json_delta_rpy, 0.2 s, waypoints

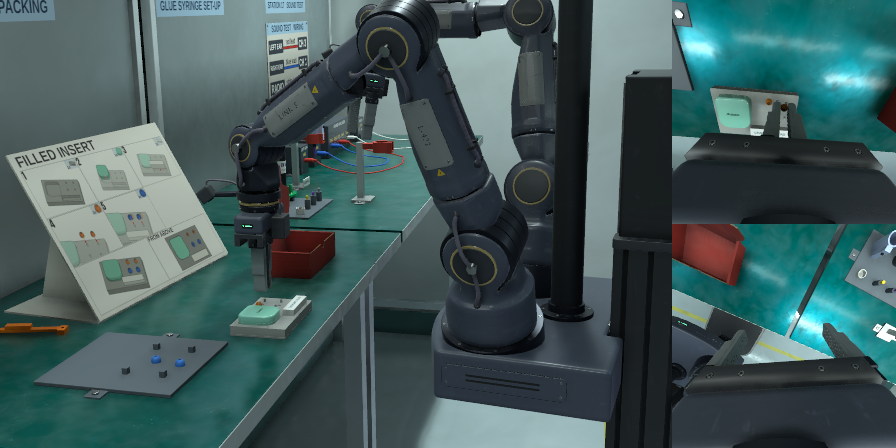R 449 -268 1077, 14 10 -98, 60 -80 0, 110. L 413 247 900, 1 0 -100, 15 -99 0, 10. Base. Camera -254 1451 1321, 39 -89 -23, -92 -40 -3

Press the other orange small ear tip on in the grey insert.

{"right": {"position": {"x": -0.1, "y": 0.2, "z": 0.1}}, "left": {"position": {"x": -0.4, "y": -4.6, "z": -6.8}, "rotation": {"roll": -0.3, "pitch": 0.1, "yaw": -0.1}, "grip": 0.06}, "base": {"forward": 0.0, "left": 0.1, "turn_left": 0.0}}
